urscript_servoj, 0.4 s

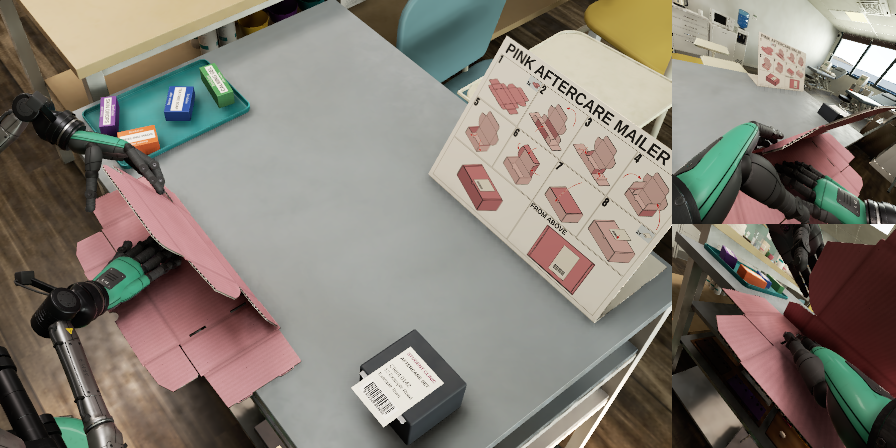R joints 38 29 -78 121 -12 -70 67, 390 64 781, 27 15 -95, 89 34 30, 29, tips 56 104 74, 27 144 97, 5 153 102, -17 144 99, -40 122 85. L joints 10 26 8 116 82 -77 19, 443 141 931, -23 -82 -52, -96 27 -1, 96, tips 15 12 123, 21 -106 124, 5 -106 125, -13 -107 122, -28 -104 102. Torso joints 228. Base. Camera 233 -755 1895, 37 51 -78, 80 -60 0
servoj([0.6636, 0.5051, -1.3546, 2.1185, -0.2153, -1.2273, 1.1714]) # right
rq_move(178) # right
set_thumb([0.056, 0.104, 0.074]) # right
set_index([0.027, 0.144, 0.097]) # right
set_middle([0.005, 0.153, 0.102]) # right
set_ring([-0.017, 0.144, 0.099]) # right
set_little([-0.040, 0.122, 0.085]) # right
servoj([0.1732, 0.4569, 0.1321, 2.0286, 1.4398, -1.3398, 0.3290]) # left
rq_move(0) # left
set_thumb([0.015, 0.012, 0.123]) # left
set_index([0.021, -0.106, 0.124]) # left
set_middle([0.005, -0.106, 0.125]) # left
set_ring([-0.013, -0.107, 0.122]) # left
set_little([-0.028, -0.104, 0.102]) # left
set_torso([0.228])
set_base([0.000, 0.000, 0.0000])

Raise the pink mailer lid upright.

servoj([0.6686, 0.5011, -1.3474, 2.1056, -0.1666, -1.2331, 1.1593]) # right
rq_move(187) # right
set_thumb([0.055, 0.104, 0.074]) # right
set_index([0.027, 0.144, 0.096]) # right
set_middle([0.003, 0.146, 0.110]) # right
set_ring([-0.018, 0.140, 0.102]) # right
servoj([0.2793, 0.5238, -0.0172, 1.9574, 1.4311, -1.4374, 0.1401]) # left
set_middle([0.005, -0.104, 0.126]) # left
set_ring([-0.012, -0.106, 0.122]) # left
set_base([0.000, 0.000, -0.0002])
